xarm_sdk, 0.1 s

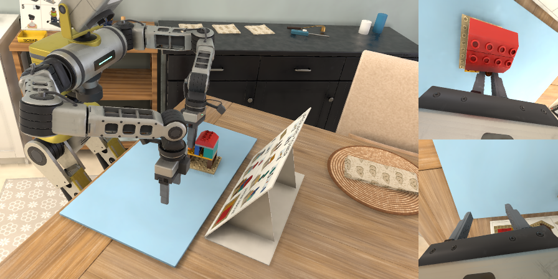R 489 -287 131, 0 0 -100, -5 100 0, 73. L 436 -13 90, 4 -24 -97, 5 -97 25, 15. Base. Camera 796 -969 835, -24 78 -58, 93 35 8
right.set_servo_cartesian([489.4, -286.5, 131.5, 180.0, 0.0, -177.2])
right.set_gripper_position(563)
left.set_servo_cartesian([436.3, -13.1, 90.4, 165.7, -1.7, 3.3])
left.set_gripper_position(112)
base.move(0.0, 0.0, 0.0)

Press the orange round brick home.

right.set_servo_cartesian([489.4, -286.8, 131.5, 179.9, 0.0, -177.2])
left.set_servo_cartesian([431.9, -17.2, 92.5, 171.9, -7.7, 3.3])
left.set_gripper_position(0)
base.move(-0.1, 0.0, 0.0)
